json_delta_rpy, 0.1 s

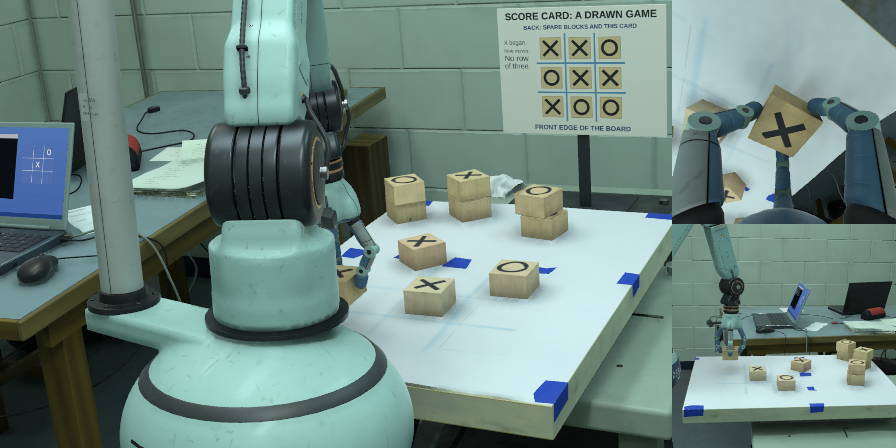R 276 152 77, -2 -6 -100, -19 98 -6, 61, tips 0 -36 146, 35 18 146, -36 18 146. Base. Camera -882 -836 657, 73 61 -31, 62 -78 -10

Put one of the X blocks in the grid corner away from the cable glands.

{"arm": {"position": {"x": 0.7, "y": 1.6, "z": -4.2}, "grip": 0.32}}
